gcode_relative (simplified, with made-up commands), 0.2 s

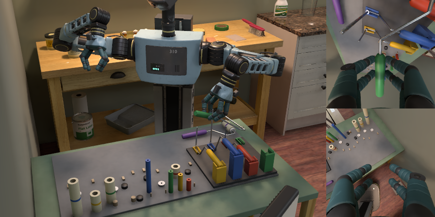R 382 -262 341, 53 -3 -85, -5 -100 0, 37, tips 19 -27 131, 19 27 131, -19 27 131, -19 -27 131. L 502 246 220, 28 -38 -88, 69 72 -9, 17, tips 18 15 130, 19 -17 131, -19 -18 131, -19 15 130. Base. Camera 1843 327 950, -87 -17 -46, -19 98 -1

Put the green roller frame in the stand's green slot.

T2 G91 G1 X-3.4 Y17.6 Z-0.2 A-5.9 B1.1 C5.6 S1.9
